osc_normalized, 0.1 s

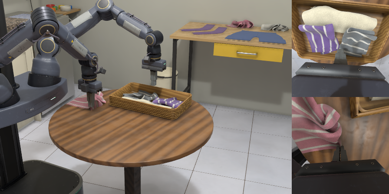R 336 145 32, 0 0 -100, 99 -12 0, 2. L 561 364 105, 0 0 -100, -100 4 0, 0. Camera 1275 -1134 731, -42 82 -39, 89 45 0

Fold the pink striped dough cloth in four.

[0.034, -0.039, 0.007, 0.001, 0.001, -0.029, 1.00, 0.000, 0.000, 0.000, 0.000, 0.000, 0.000, 1.00]
